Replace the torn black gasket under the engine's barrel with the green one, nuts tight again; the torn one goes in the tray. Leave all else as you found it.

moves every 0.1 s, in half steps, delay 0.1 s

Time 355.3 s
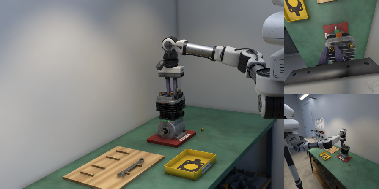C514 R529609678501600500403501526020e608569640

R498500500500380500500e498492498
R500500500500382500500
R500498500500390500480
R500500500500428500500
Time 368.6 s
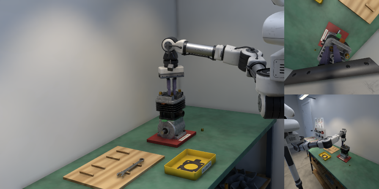C514 R529610678501600500400500507012e608567639

R500500500500620500500
R500500500500620500500
R500500500500618500500
R500500500500618500500
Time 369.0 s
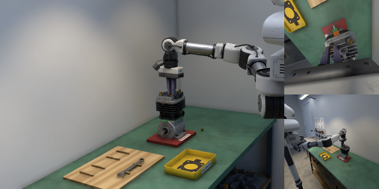C514 R529610678501600500441500581012e608564639

R500500500500620500500
R500500500500620500500
R500502500500620500500
R500502500500620500500
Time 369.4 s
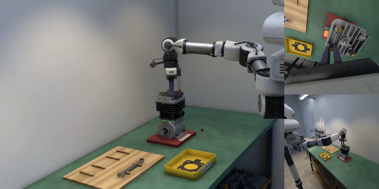C514 R529610678501600500524499597012e608560638

R500502500500620500500
R500502500500620500500
R500502500500618500500
R500502500500618500500
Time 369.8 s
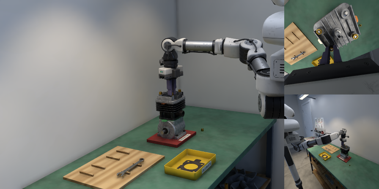C514 R529610678501600500590499544012e608557636

R500502500500620500500e502492496
R500502500500620500500e500500500
R500502500500620500500e504512504
R500502500500620500500
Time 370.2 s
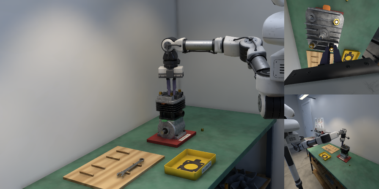C514 R529610678501600500592499460012e608556636

R500502500500620500500e502496498
R500502500500618500500e502504502
R500502500500610500510e502506502
R500502500500572500508
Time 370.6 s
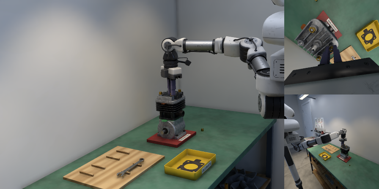C514 R529610678501600500530500405012e608556636

hold
R500500500500504500500
R500500500
hold
R500500500500492500500
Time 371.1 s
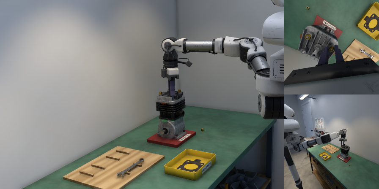C514 R529610678501600500518500402020e608556636

R500500500500452500500
R500500500500408500500
R500500500500384500500
R500500500500380500500
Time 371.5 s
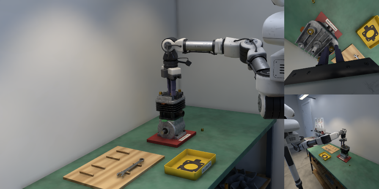C514 R529610678501600500559500419020e608559637

R500500500500380500500
R500500500500380500500
R500500500500382500500
R500500500500382500500
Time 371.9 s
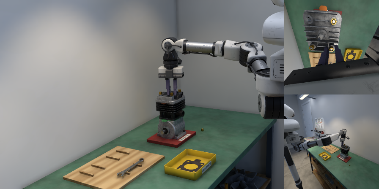C514 R529610678501600500600499494020e608562638

R500500500500380500500
R500500500500380500500
R500500500500380500500
R500500500500380502500
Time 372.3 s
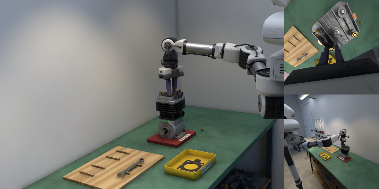C514 R529610678501600500569499572020e608565639

R500500500500380502500
R500500500500382500500
R500500500500382500500
R500500500500380500500
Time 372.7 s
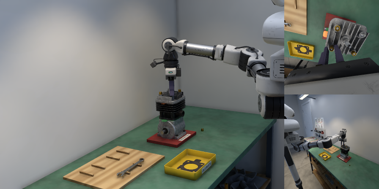C514 R529610678501600500490500599020e608568640

R500500500500380500500
R500500500500380500500
R500500500500380500500
R500500500500380500500
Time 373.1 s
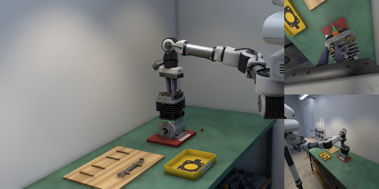C514 R529610678501600500417501556020e608570640

R500500500500380500500e502492498
R500500500500380500500
R500500500500382500500
R500502500500390500480
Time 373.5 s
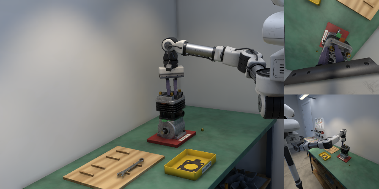C514 R529610678501600500404501472020e608570640

R500500500500428500500
R500500500
hold
hold
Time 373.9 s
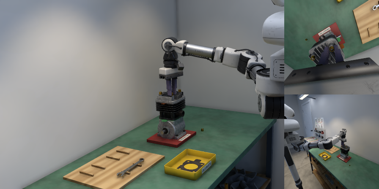C514 R529610678501600500424501435012e608570640

R500500500500500500500
R500500500500508500500
R500500500500546500500
R500500500500588500500
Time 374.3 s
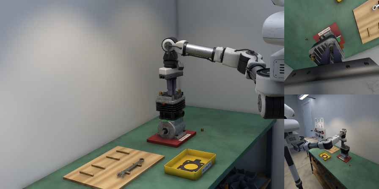C514 R529610678501600500420501439012e608570640

R500500500500608500500
R500500500500612500500
R500500502500614500500
R500500502500614500500
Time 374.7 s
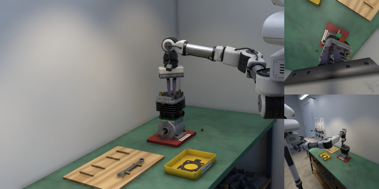C514 R529610678501600500401501513012e608568640

R500502500500612500500
R500502500500612500500
R502502500500614500500
R502502500500614500500
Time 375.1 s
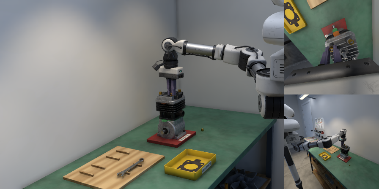C514 R529610678501600500442500581012e608566639

R502502500500614500500
R502502500500614500500
R502502500500614500500
R502502500498612500500
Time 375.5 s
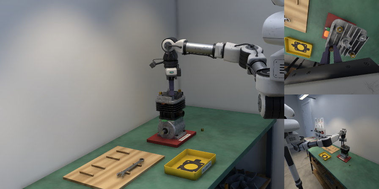C514 R528610678500600500521499598012e609562638

R502502500498612500500
R502502500500614498500
R502502500500614498500
R502502498500612500500
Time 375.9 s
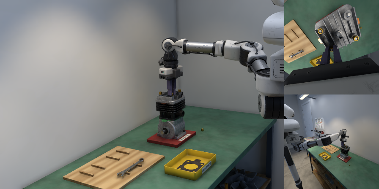C514 R529610678501600500586499550012e608559637

R502502498500612500500
R502502498498606500500
R500502498498568500500
hold
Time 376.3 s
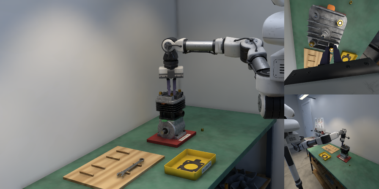C514 R529610678500600500597500476012e608556636

R500502498500504498500
hold
hold
R500502498498538500500e502512504
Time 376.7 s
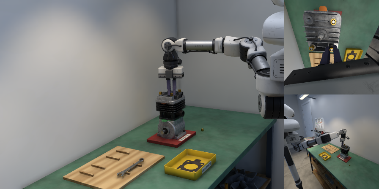C514 R529610678501600501596499471012e608556636

R500502498498576500500
R500502498498578500500
R500502498500560500500
R500502500500534500500
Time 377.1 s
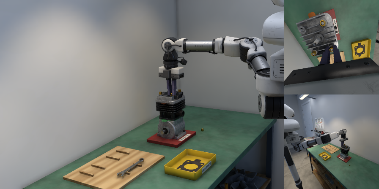C514 R529610678501600500574500433012e608555636

R500502500500514500500
hold
hold
R500502500500520500500e500510504
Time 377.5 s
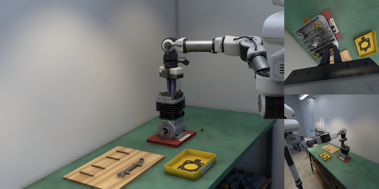C514 R529610678501600500567500426012e608555636

R500500500500540500500e503520508
R500500500500550500500
R500500500500548500500
R500500500500530500500
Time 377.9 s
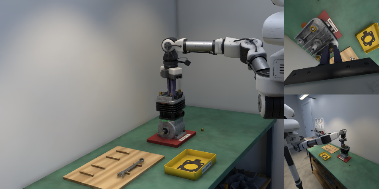C514 R529610678501600500545500411013e608557636

hold
hold
R500500500500502500510
R500500500500502500507
